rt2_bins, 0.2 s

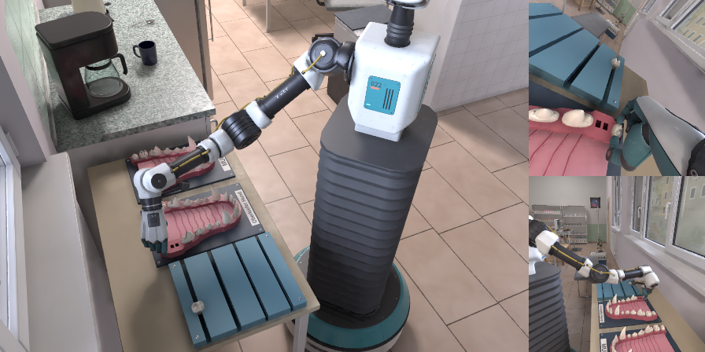R 528 -484 3, 3 1 -100, 80 59 3, 12, tips 17 27 107, 18 63 109, 6 45 64, -10 42 58, -22 41 52. Base. Camera 1180 159 1145, -65 -31 -69, -42 91 0

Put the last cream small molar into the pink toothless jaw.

0 128 128 129 128 128 128 223 128 125 129 127 133 130 128 128 128 128 128 128 128 128 128 128 128 128
